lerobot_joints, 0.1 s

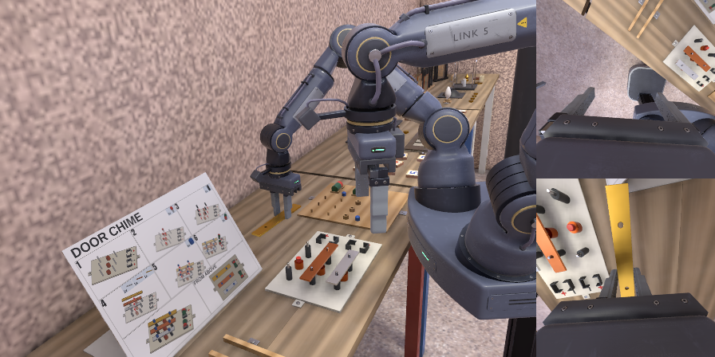R joints 9 43 13 96 -40 49 -24, 496 -204 99, 0 -1 -100, 81 -59 0, 28. L joints -11 -4 -10 102 -21 83 3, 350 303 359, 0 0 -100, 0 -100 0, 110. Torso joints 584. Base. Camera 464 883 651, 5 -92 -38, -100 -2 -9
{"right_j1.pos": 8.8, "right_j2.pos": 43.1, "right_j3.pos": 13.1, "right_j4.pos": 96.2, "right_j5.pos": -40.2, "right_j6.pos": 49.3, "right_j7.pos": -24.2, "right_grip.pos": 25, "left_j1.pos": -10.6, "left_j2.pos": -3.6, "left_j3.pos": -10.0, "left_j4.pos": 101.6, "left_j5.pos": -20.9, "left_j6.pos": 82.7, "left_j7.pos": 3.4, "left_grip.pos": 100, "t1.pos": 583.6, "forward.pos": 0.0, "left.pos": 0.0, "turn_left.pos": 0.0}

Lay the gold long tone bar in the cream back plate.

{"right_j1.pos": 3.9, "right_j2.pos": 43.2, "right_j3.pos": 14.0, "right_j4.pos": 100.7, "right_j5.pos": -41.7, "right_j6.pos": 47.8, "right_j7.pos": -18.7, "right_grip.pos": 0, "left_j1.pos": -10.6, "left_j2.pos": -3.7, "left_j3.pos": -10.0, "left_j4.pos": 101.6, "left_j5.pos": -20.9, "left_j6.pos": 82.7, "left_j7.pos": 3.4, "left_grip.pos": 100, "t1.pos": 583.5, "forward.pos": 0.0, "left.pos": 0.0, "turn_left.pos": 0.0}
